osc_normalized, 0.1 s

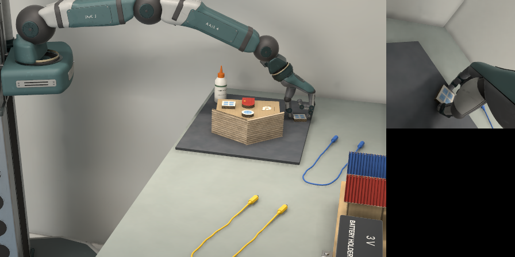R 832 -157 24, -1 -6 -100, 99 -13 0, 21, tips 15 22 125, 15 72 126, 7 44 74. Base. Camera 265 -1900 762, 13 91 -40, 99 -13 1

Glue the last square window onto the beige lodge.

[-0.003, 0.000, 0.037, 0.000, 0.000, 0.000, 0.89, 0.000, 0.006, 0.000, 0.000, 0.000, 0.000, 0.000, 0.000, 0.000, 0.000, 0.000, 0.000]
